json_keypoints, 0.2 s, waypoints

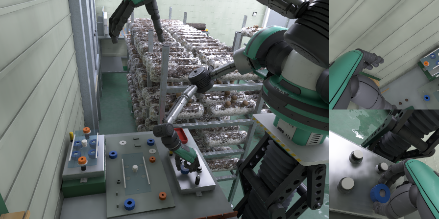R 325 -124 57, 0 1 -100, -97 23 0, 33, tips 15 22 125, 24 70 126, 6 70 125, -10 40 66, -21 39 60. L 534 -50 604, 0 0 -100, -100 0 0, 96, tips 15 12 123, 21 -106 124, 4 -106 125, -13 -107 122, -28 -104 102. Base. Camera 603 526 720, -22 -85 -48, -97 22 6
{"right": {"points": [324.7, -125.6, 176.8, 350.6, -130.6, 56.8, 298.8, -118.3, 56.9], "thumb": [14.8, 22.0, 125.0], "index": [23.8, 70.2, 125.8], "middle": [6.0, 70.1, 125.4], "ring": [-9.8, 40.1, 66.1], "little": [-21.1, 38.7, 59.8]}, "left": {"points": [533.8, -50.1, 724.5, 475.6, -49.9, 604.6, 591.6, -49.8, 604.4], "thumb": [15.0, 12.0, 123.1], "index": [21.1, -105.7, 124.2], "middle": [4.0, -106.2, 125.3], "ring": [-12.6, -106.9, 121.5], "little": [-28.1, -104.4, 102.2]}, "base": [0.0, 0.0, 0.000]}

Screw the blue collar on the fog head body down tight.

{"right": {"points": [323.8, -125.5, 176.5, 342.2, -129.7, 56.5, 305.6, -119.0, 56.6], "thumb": [14.8, 27.0, 124.0], "index": [23.8, 68.2, 125.8], "middle": [6.0, 69.1, 125.5], "ring": [-9.8, 40.0, 66.2], "little": [-20.8, 38.7, 59.8]}, "left": {"points": [533.1, -50.4, 724.8, 475.0, -50.2, 604.8, 591.0, -50.2, 604.7]}, "base": [0.1, 0.0, 0.000]}
